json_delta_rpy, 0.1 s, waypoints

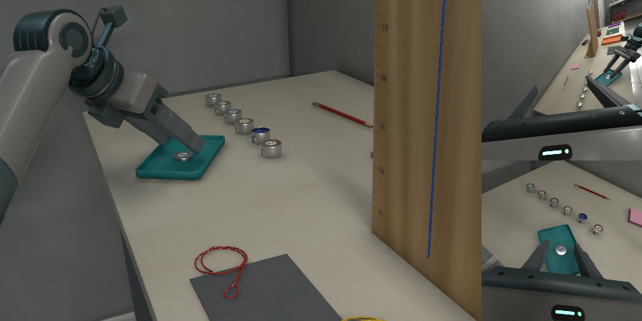R 632 -131 836, 60 36 -72, 51 -86 0, 64. L 698 239 1096, 54 -78 -32, -84 -49 -24, 128. Camera 464 -948 1140, 29 88 -39, 94 -34 -7

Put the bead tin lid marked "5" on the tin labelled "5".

{"right": {"position": {"x": 2.6, "y": 1.5, "z": -6.0}, "rotation": {"roll": 0.2, "pitch": -0.2, "yaw": 0.1}, "grip": 0.44}, "left": {"position": {"x": -0.1, "y": -0.4, "z": 0.1}, "rotation": {"roll": 0.0, "pitch": -0.1, "yaw": 0.0}}}
